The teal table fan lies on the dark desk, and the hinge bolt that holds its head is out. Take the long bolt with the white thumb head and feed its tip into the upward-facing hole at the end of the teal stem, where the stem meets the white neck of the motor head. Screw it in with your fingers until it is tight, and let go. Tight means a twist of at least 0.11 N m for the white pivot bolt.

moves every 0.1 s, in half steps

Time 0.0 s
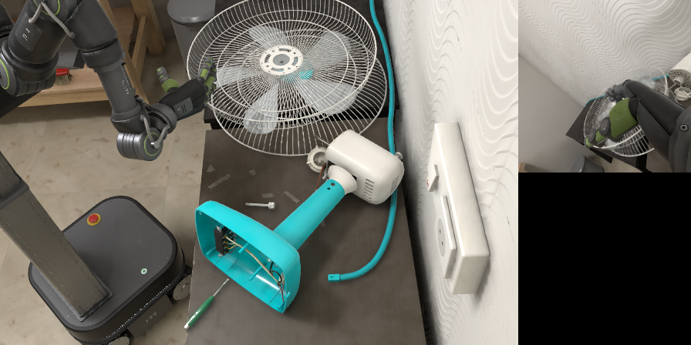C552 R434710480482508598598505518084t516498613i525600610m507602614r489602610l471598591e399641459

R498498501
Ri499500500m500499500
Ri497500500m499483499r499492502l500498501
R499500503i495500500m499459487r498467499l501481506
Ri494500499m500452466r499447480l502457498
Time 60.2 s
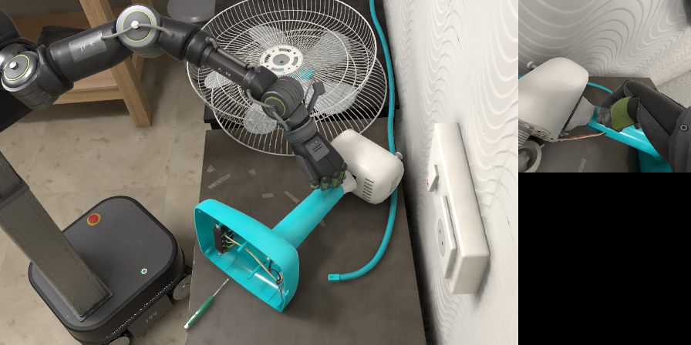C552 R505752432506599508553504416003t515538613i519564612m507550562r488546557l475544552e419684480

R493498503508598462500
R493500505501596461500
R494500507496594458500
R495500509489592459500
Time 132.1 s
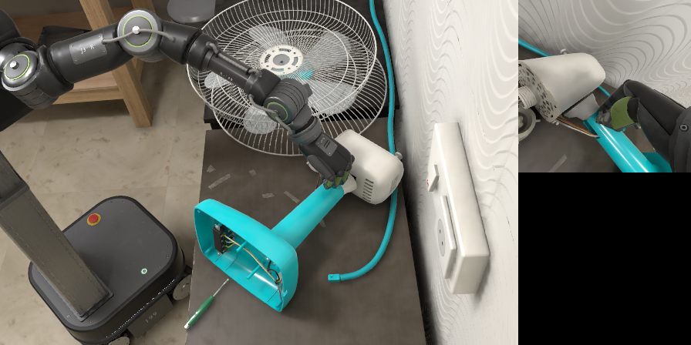C552 R506752432488599495587508451002t515537613i520561612m507550563r488546557l475544552e419684477

R497498497497522499500t504507498i500499500r500501499l500501499
R496498500495534498500i499500500l500501500
R496498500495538498500t503506498i499501500m500500501r500501500
R495498498495530498500t502507498i500498500m500500502l500500501
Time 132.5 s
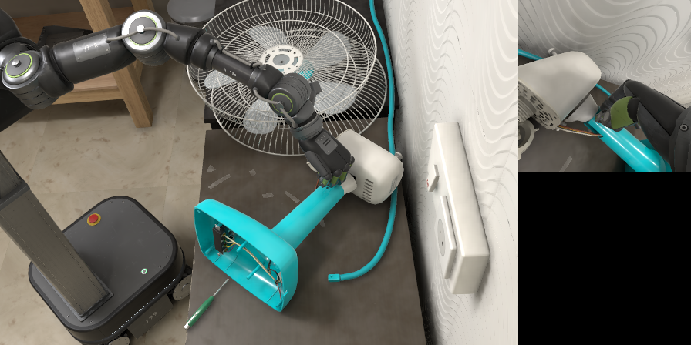C552 R506752433489599495576505435001t518539613i519562612m507550562r488547556l474545552e419689480

R496498495497516499500t501509497i501493498m500500501
Rt500510497i501492498m500500499r500501499l500500499
Rt500512495i501490497
Rt501514495i502490497
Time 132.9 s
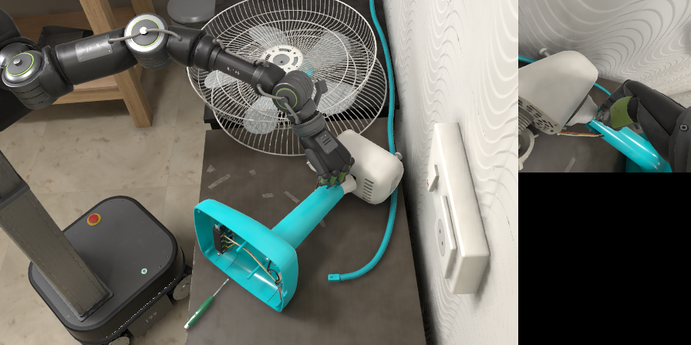C552 R506752433489599494571504430000t518540613i520560612m507550563r488548556l474545552e420690480

Ri502489497r500500499
R495496498500502500500t501506499i501495499
R495496498500506500500t500499500i499501500r500500501
R497494497503488501500t500498500i499502501r500500501
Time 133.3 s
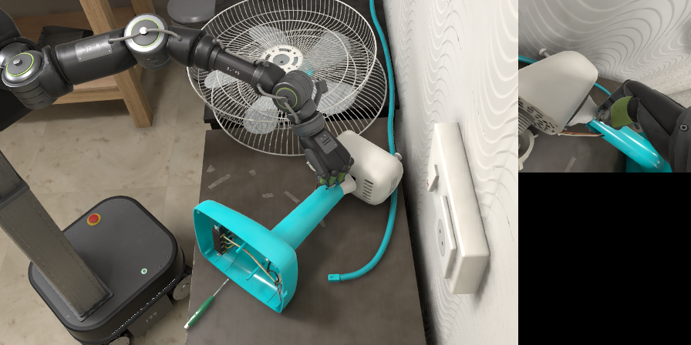C552 R506752433489599495570504428000t518540613i520559612m507550562r488548556l474545551e420691480

R496492495506454504500t500498500i499503501
R494492496510426502500t500498500i499504501
R495494498510416502500t500497500i499504501e496440439
R497498499510416502500t498491499i498510501m500500504r500499502l500499503
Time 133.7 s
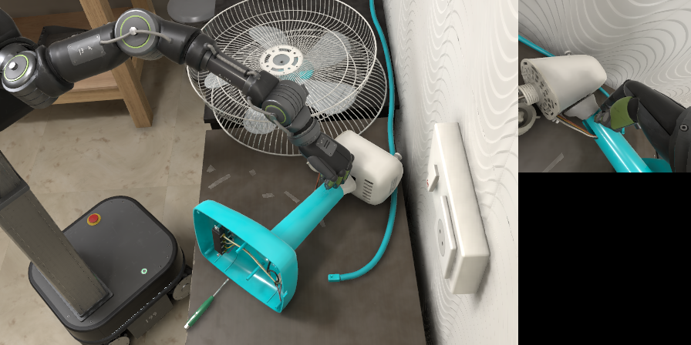C552 R505751432488599495592509463004t518536613i519563612m507550562r488548556l474545551e419680473

R498500501510416504500t498490499i498511501m500499506
R498500501510432502500t498492500i499507501m500499506r500498504l500499505
R498498501504460500500t499498500i500502500m500500505
R499498503502482499500m500500502r500498503l500500503
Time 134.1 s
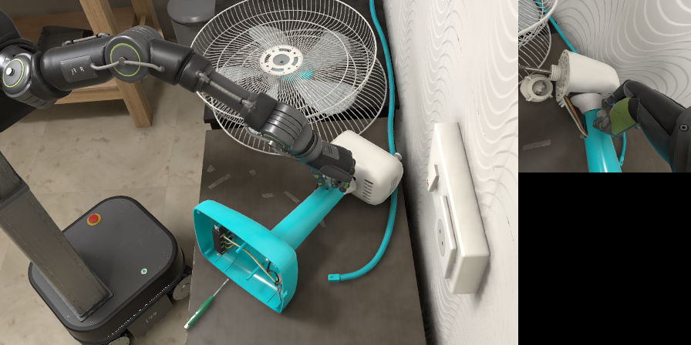C552 R505752431488599495599512506017t516528613i518572613m507549568r488546559l474544555e419679459

Rt500502500m500501502r500500503l500500502
Rr500501503
Rl500500501
hold
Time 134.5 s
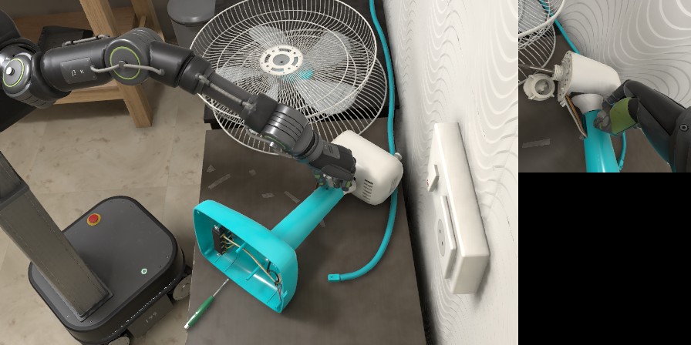C552 R506752432489599495599512511015t516529613i518571613m507550570r488546564l474544558e419679458

hold
R496496500t500503500
Rt500509501i501494500
R496496500500502500500t500510500i501493499
R497498499t500504500i501493499
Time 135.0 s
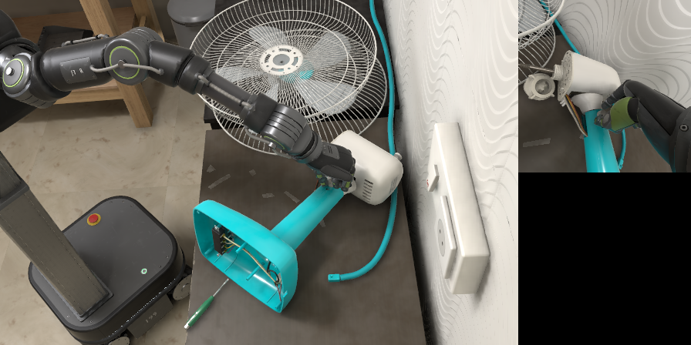C552 R505752432488599495599512510007t516535614i519567613m507550570r488546564l474544558e418679458

R498498501500504500500t500503499i499501500
Rt501512495i500494499m500500499r500500499l500500499
R498498501500504500500t503524489i503483495m500500497r500500498l500500498
R498498501497508499500t505531484i505474491l501500498
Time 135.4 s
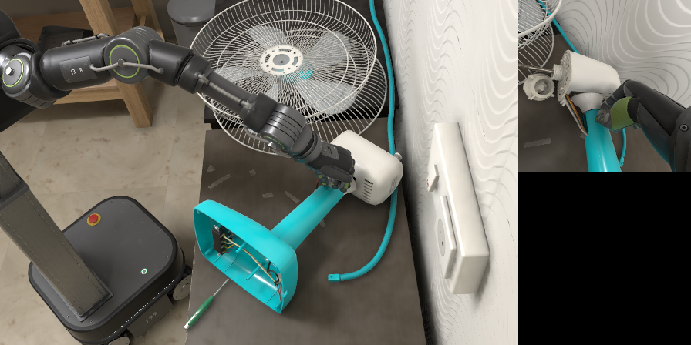C552 R505752431488599495599512508003t516538613i519563612m507550569r488546563l474544557e418679458

R500496500497526497500m500500497r500500498l501500498
R500496500495544498500t505531484i504474489m500500497r500500498l501500498
R499496498492556497500t506530485i504476490r500500498
R497496499492558497500t507528487i504479492m500500497r500500498l500500498
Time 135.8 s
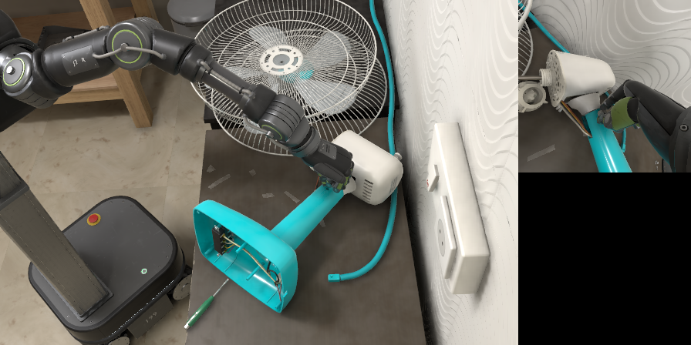C552 R505752432488599495599511487001t513538612i520561612m507550566r488546561l475544555e419678467

R497496499492558497500t508526489i502483494r500500498l500500498
R497496499492558497500t509524490i501484495m500500498r500500498
R497496499492558497500t510521492i501487496m500500498r500500498l500500498
R497498499492554497500t510517494i499490497m500500498r500500498
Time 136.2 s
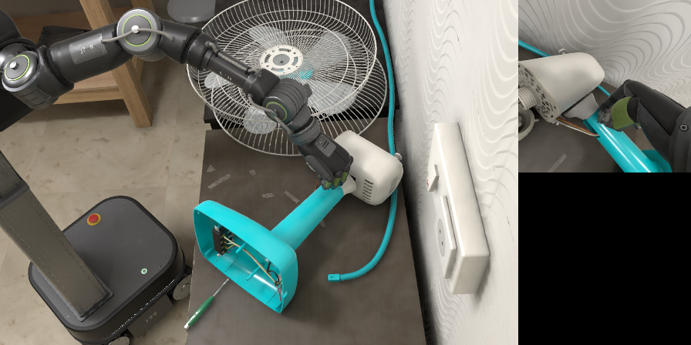C552 R505752432488599495583507445000t513539612i520561612m507550563r488546558l475544553e419685478

R495498498495538498500t508512496i500495499r500500498
Rt508508498i499500500l500501499
R493496494t502504499i499501500r500501499l500501500
Rt498500500i499502500m500500501l499501501
